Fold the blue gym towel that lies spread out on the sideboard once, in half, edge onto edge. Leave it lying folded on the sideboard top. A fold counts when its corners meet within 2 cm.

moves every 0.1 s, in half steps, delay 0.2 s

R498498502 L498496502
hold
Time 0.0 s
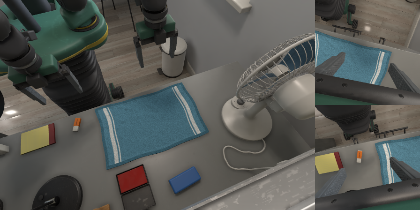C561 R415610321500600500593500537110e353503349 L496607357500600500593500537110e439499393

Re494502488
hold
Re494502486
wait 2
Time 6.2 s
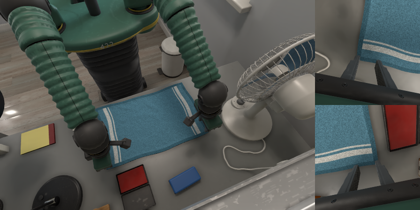C561 R447652275484598494533500406040e426544339 L544652310516598506467500594040e499545365

R500530496 L504530498
R500526500 L500526500
R498516502 L498516502
R498506502 L498508502
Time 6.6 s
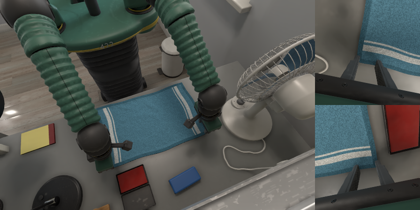C561 R447656274483598494533500406040e426547337 L545656309516598506467500594040e500549364

R498502502
hold
hold
R498502506500500500490 L496502506500500500490
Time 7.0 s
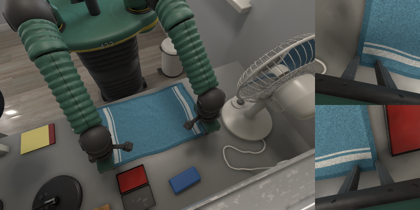C561 R447658274484598494533500406040e427549337 L545658309516598506467500594040e500551364

R494502514500500500490 L494502514500500500490
R491502520500500500490 L493502520500500500490
R491504522500500500490 L493502524500500500490
R493502518500500500490 L493502518500500500490
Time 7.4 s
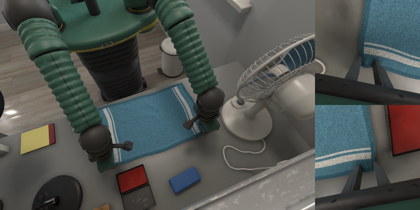C561 R447658275484599494533500406030e427548337 L545658310516598506467500594030e500550364

R496502512500500502490 L496502512502500500490
R498504506500500502491 L498504504502500500494
R498504502502500500495 L500504502502500500495
R498502502502500500495
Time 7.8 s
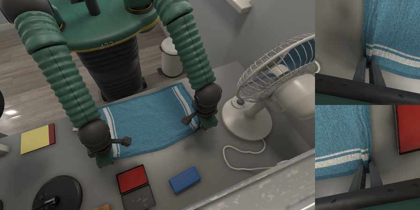C561 R446658278484598494533499406011e427545339 L544658313516599505467500594011e499547365

L500504502500500500500
hold
hold
hold
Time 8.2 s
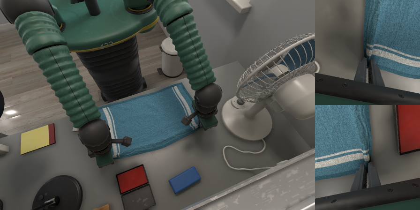C561 R446658279484598494533500406007e427545338 L544658313516599506467500594008e499547365

R496482506 L498484508
R494460512 L496462514
R489438524 L491440524
R485426538 L487428536
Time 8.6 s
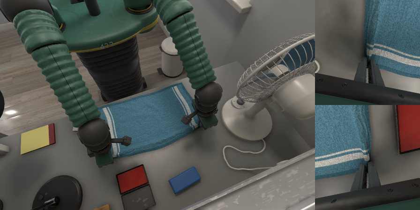C561 R446657279484598494533500406007e427544339 L543657314516599506467500594007e499546365

R478428553 L480428551
R474436565 L476438563
R471454575 L472454573
R469470583 L469470581
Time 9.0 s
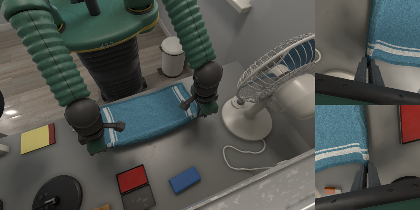C561 R442643287484598494533500406007e424530346 L541644322516599505467500594007e496532371

R467490589 L467490585
R465508589 L467506585
R467526585 L469524581
R471540577 L471538575
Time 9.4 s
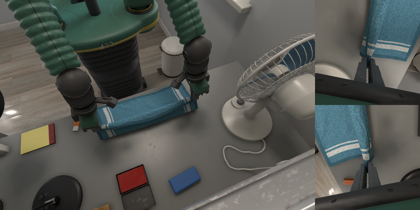C561 R436639304484598494533499406007e420517357 L534639338516599505467501594007e491519380

R474550565 L476546563
R478552551 L480548551
R485544536 L487542536
R491534524 L491532522
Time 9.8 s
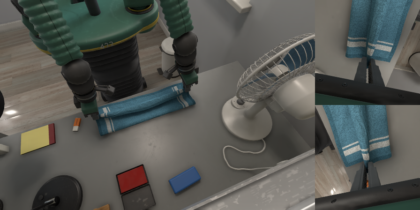C561 R430648319483598494533500406007e421514361 L529648352516598506467500594007e489516383

R496518512 L496516512
R498504504
L498498502
hold
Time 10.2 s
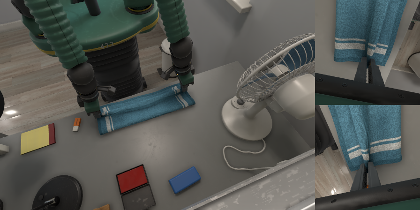C561 R429654323483598494533500406007e424517360 L527654356516598506467500594007e490518380

hold
hold
hold
L498496500
hold
L498498500
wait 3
R498498502500500500521 L498496500500500500521
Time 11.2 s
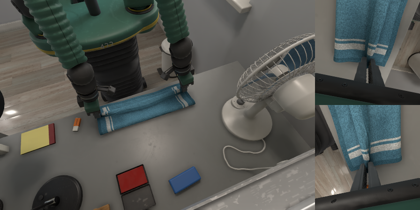C561 R429654323483598494533500406007e424517360 L527654356516599506467500594007e489518380

hold
hold
L500498502
R496498510 L496498512
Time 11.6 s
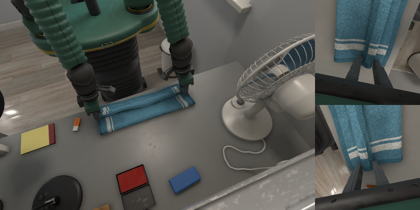C561 R429654323483598495533500406028e424517360 L527654356516599506467500594028e489518380

R491502526 L489502530
R487504542 L484502546
R482502549 L480502555
R482502549e498490512 L480502555
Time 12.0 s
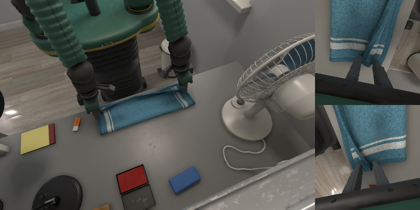C561 R427655326483598495533500406028e425517361 L526655359516599506467500594028e489518381

R485504544e496494506 L482504547
R487508532 L487508536
R491510520 L491510522
R496504510e498502494 L496504512
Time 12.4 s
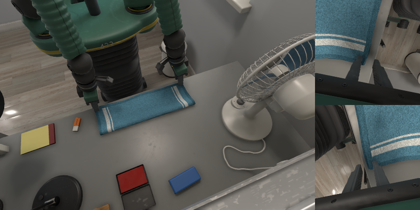C561 R424656336483598494533500406028e425515364 L522656370516599506467500594028e489515383

R498488506e488492500 L498488508
R498462504e473472515 L498460506
R498430504e455454534 L498430502
R498408502e438444546 L498408502
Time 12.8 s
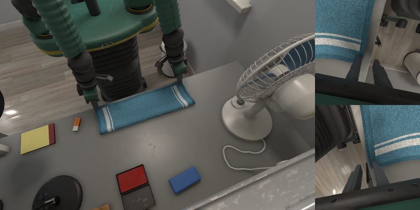C561 R424655337483598494533500406028e424515364 L522655372516599506467500594028e489515383

R498398500e430446552 L498398498
R500406498500500500500 L500406496
R500426496 L500424496
R500452496 L500450496
